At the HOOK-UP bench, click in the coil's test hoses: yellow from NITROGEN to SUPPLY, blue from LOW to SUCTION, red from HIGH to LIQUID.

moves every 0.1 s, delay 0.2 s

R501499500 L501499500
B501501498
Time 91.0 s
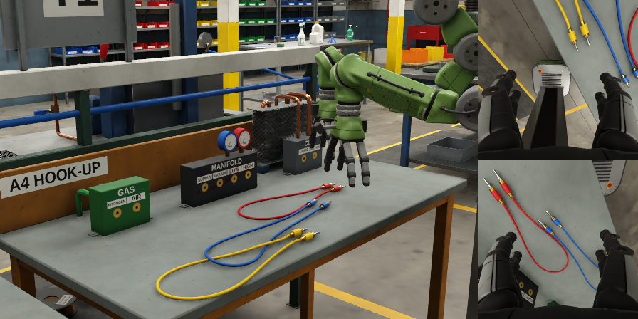C515 R566608694500600500527500404126t518426647i518574647m482574647r482426647e636572677 L568608627500600500473500596126t518574647i518426647m482426647r482574647e637560594

B503504492
L501500499 B506508483
B510513473
B514517465
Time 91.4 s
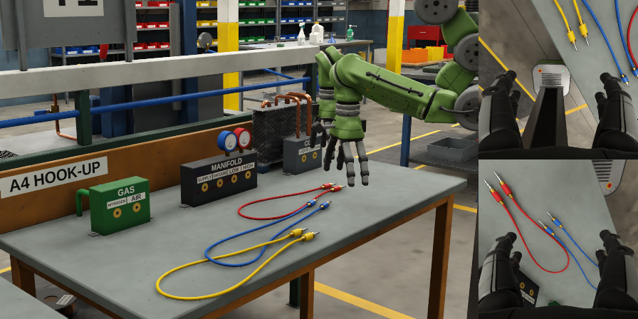C515 R566607694500600500526500404126t518426647i518574647m482574647r482426647e636571677 L568607627500600500474500596126t518574647i518426647m482426647r482574647e636560594

B517520457
B520523450
R500500499 L500500499 B523527442
B525530436
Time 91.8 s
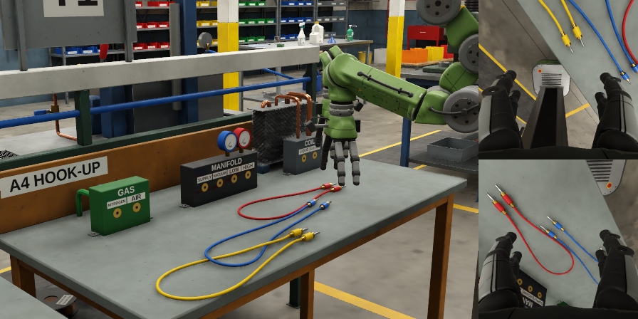C515 R569607696500600500517500401126t518426647i518574647m482574647r482426647e637571672 L564607629500600500483500599126t518574647i518426647m482426647r482574647e628560589

B527532431
B530533426
B532535422
B533537418
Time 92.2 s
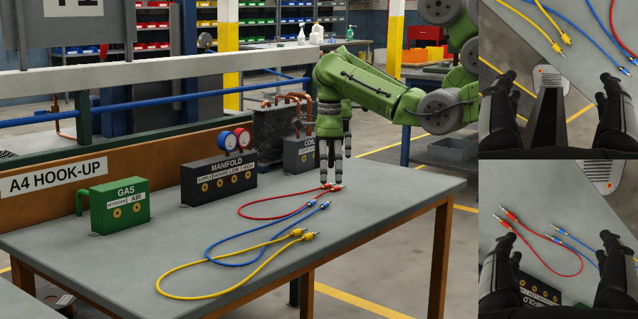C515 R575607698500600500496500400126t518426647i518574647m482574647r482426647e637571662 L557607634500600500504500600126t518574647i518426647m482426647r482574647e613560582

B533538416
B534538415
B534538415
B534538415
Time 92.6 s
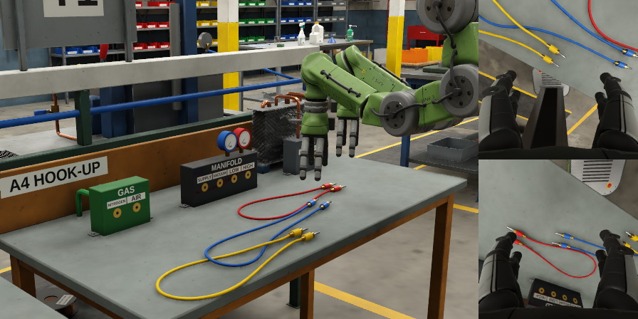C515 R583607699500600500472500404126t518426647i518574647m482574647r482426647e634571650 L549608641500600500528500596126t518574647i518426647m482426647r482574647e592560578

B534538416
B533537420
B531535423
B529533427
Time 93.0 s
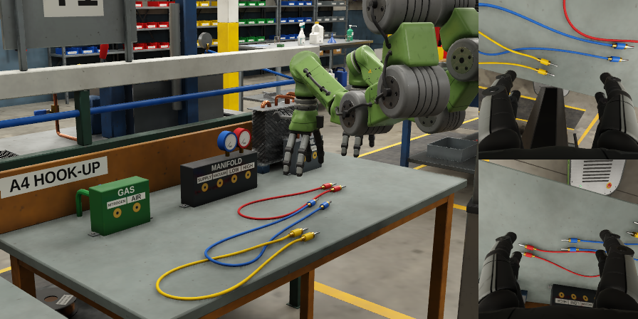C515 R590607699500600500449500414126t518426647i518574647m482574647r482426647e628571638 L544607651500600500551500586126t518574647i518426647m482426647r482574647e570560579

B527531432
B524528438
B521525445
B519523452
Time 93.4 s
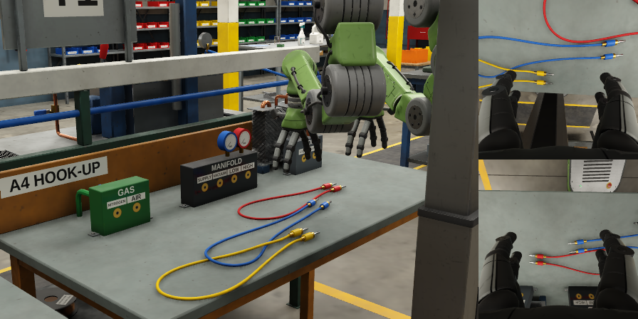C515 R596607697500600500434500425126t518426647i518574647m482574647r482426647e621571629 L541608659500600500566500575126t518574647i518426647m482426647r482574647e551560584

B516519459
B512515467
B509511476
B506507486
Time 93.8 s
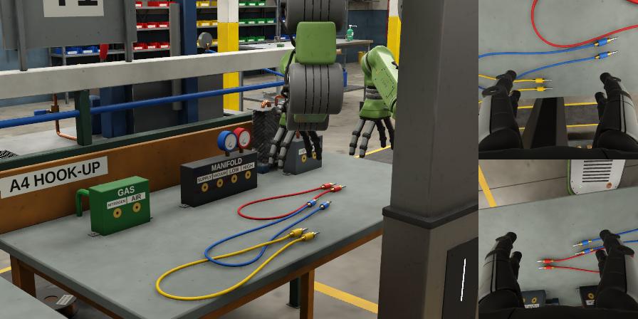C515 R600607695500600500424500435126t518426647i518574647m482574647r482426647e615571624 L540608665500600500576500565126t518574647i518426647m482426647r482574647e539560590

hold
hold
hold
hold
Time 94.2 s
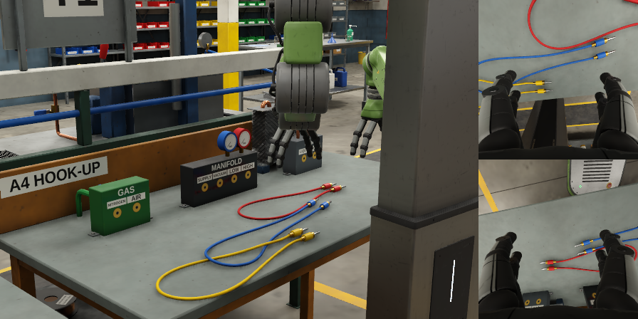C515 R601607695500600500421500439126t518426647i518574647m482574647r482426647e612571623 L540608667500600500579500561126t518574647i518426647m482426647r482574647e535560592

hold
hold
hold
R500504499e500504500 L500504499e500504500
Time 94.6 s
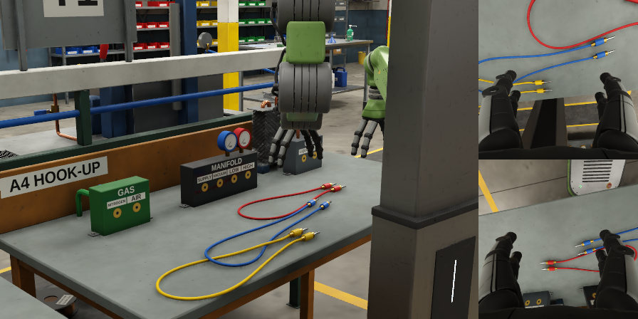C515 R602607695500600500421500439126t518426647i518574647m482574647r482426647e613571623 L541608667500600500579500561126t518574647i518426647m482426647r482574647e536560592

R501511498e500512500 L501511498e500512500
R501519498e500520500 L501519498e500520500
R500524499e500525500 L500525499e500524500
R500527499e500526500 L500527499e500526500
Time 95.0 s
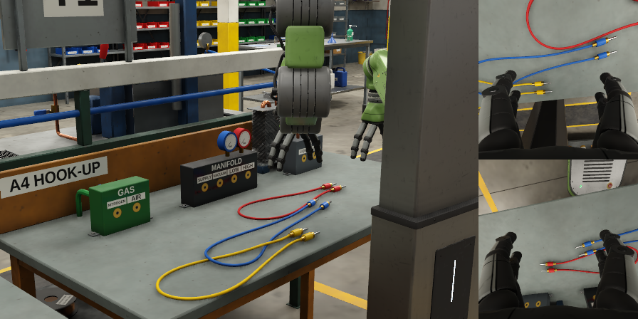C515 R602611695500600500421500439126t518426647i518574647m482574647r482426647e613574623 L541611667500600500579500561126t518574647i518426647m482426647r482574647e536562592

R499527499e500526500 L500526499e500525499
R500525499e500525500 L500525499e500524499
R500522499e500523500 L500523498e500523500
R500521498e500522500 L500521498e500523500
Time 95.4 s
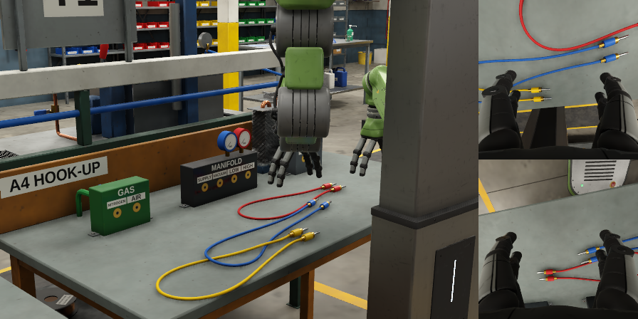C515 R601623695500600500421500439126t518426647i518574647m482574647r482426647e613585623 L541622667500600500579500561126t518574647i518426647m482426647r482574647e536573592

R500517498e500519500 L500517499e500521500
R500510498e499513501 L500510499e501514501
R500503499e500506501
hold
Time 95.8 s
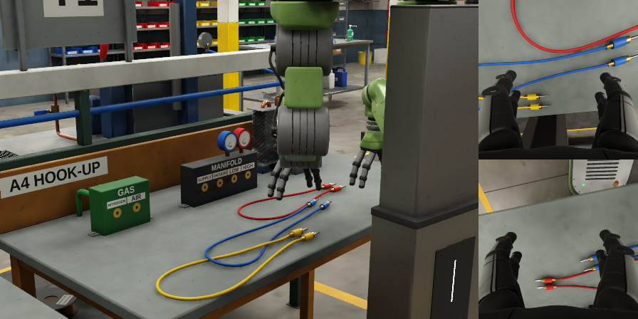C515 R602631695500600500421500439126t518426647i518574647m482574647r482426647e613594623 L541631667500600500579500561126t518574647i518426647m482426647r482574647e536582592

hold
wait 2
B501503501
B504512502
B508519503
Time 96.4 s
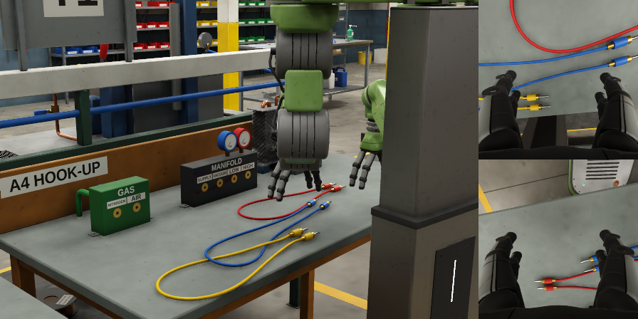C515 R602631695500600500421500439126t518426647i518574647m482574647r482426647e612595623 L541631667500600500579500561126t518574647i518426647m482426647r482574647e536584592

B508519503
hold
hold
hold
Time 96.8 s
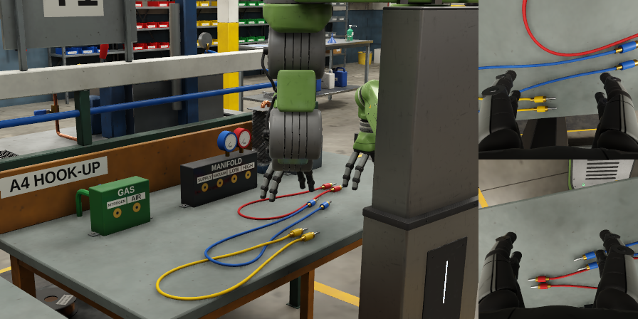C515 R596631693500600500421500438126t518426647i518574647m482574647r482426647e606595622 L535631666500600500579500562126t518574647i518426647m482426647r482574647e529584590

R508501501
hold
hold
hold
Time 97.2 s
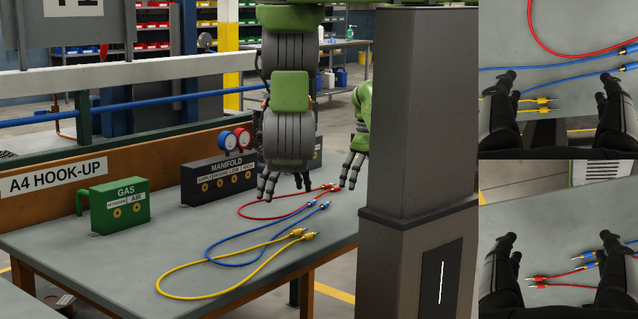C515 R594631693500600500422500438126t518426647i518574647m482574647r482426647e605595621 L534631665500600500579500562126t518574647i518426647m482426647r482574647e529584589

hold
hold
hold
hold
